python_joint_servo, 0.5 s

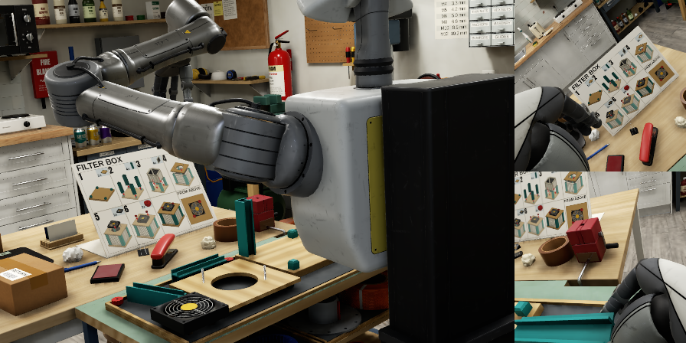R joints 38 51 -6 51 97 -78 -7, 689 -482 84, -17 72 -67, 98 14 -11, 12, tips 15 31 134, 16 70 135, 7 48 68, -12 47 60. L joints 94 46 -57 108 70 -98 78, 659 59 449, 0 0 -100, -100 0 0, 104, tips 9 10 133, 25 -112 135, 6 -113 135, -11 -113 131. Torso joints 693. Base. Camera -769 779 617, 82 -53 -21, -56 -83 -7
right.servo_j([0.658, 0.882, -0.109, 0.896, 1.690, -1.358, -0.119])
right.gripper.move(0.012)
right.move_thumb(0.015, 0.031, 0.134)
right.move_index(0.016, 0.070, 0.135)
right.move_middle(0.007, 0.048, 0.068)
right.move_ring(-0.012, 0.047, 0.060)
left.servo_j([1.633, 0.808, -0.999, 1.892, 1.219, -1.718, 1.355])
left.gripper.move(0.104)
left.move_thumb(0.009, 0.010, 0.133)
left.move_index(0.025, -0.112, 0.135)
left.move_middle(0.006, -0.113, 0.135)
left.move_ring(-0.011, -0.113, 0.131)
torso.move(0.693)
base.move(0.000, 0.000, 0.000)

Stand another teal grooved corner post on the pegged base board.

right.servo_j([0.652, 0.900, -0.101, 0.944, 1.695, -1.368, -0.075])
right.gripper.move(0.000)
right.move_thumb(0.018, 0.060, 0.123)
right.move_index(0.021, 0.042, 0.124)
right.move_ring(-0.011, 0.046, 0.061)
left.servo_j([1.633, 0.809, -0.999, 1.893, 1.219, -1.719, 1.356])
